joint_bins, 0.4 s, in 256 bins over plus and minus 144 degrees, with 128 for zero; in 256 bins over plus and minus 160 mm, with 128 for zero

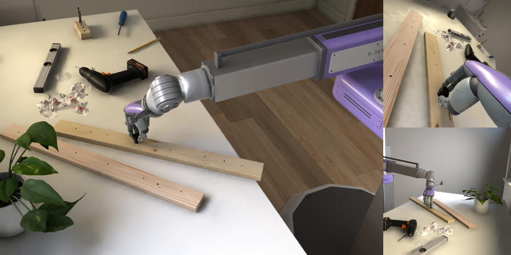R joints -84 83 251 -36 -72 78, 225 771 43, 0 1 -100, 97 26 1, 19, tips 15 29 122, 21 65 123, 4 62 123, -13 57 120, -28 59 108. Torso joints 578. Camera -674 1044 842, 69 -34 -63, -41 -91 5

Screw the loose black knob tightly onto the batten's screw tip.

127 128 156 127 118 141 12 128 128 128 128 128 128 128 128 128 128 128 128 128 128 128 128
